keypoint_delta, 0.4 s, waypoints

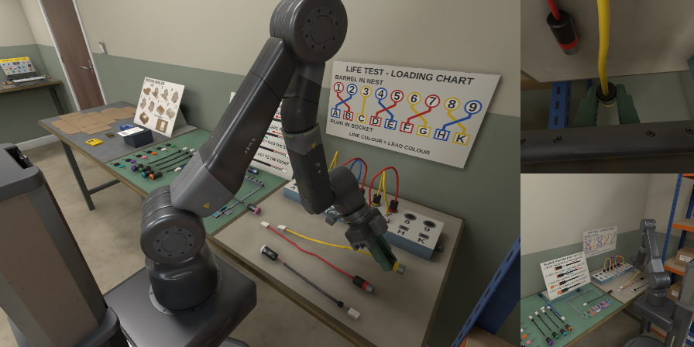R 298 526 463, 53 72 -45, 65 0 76, 22. Base. Camera 605, -1 51 86, 100 2 0

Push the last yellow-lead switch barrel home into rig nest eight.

R472355516507506518479507485 B500500500
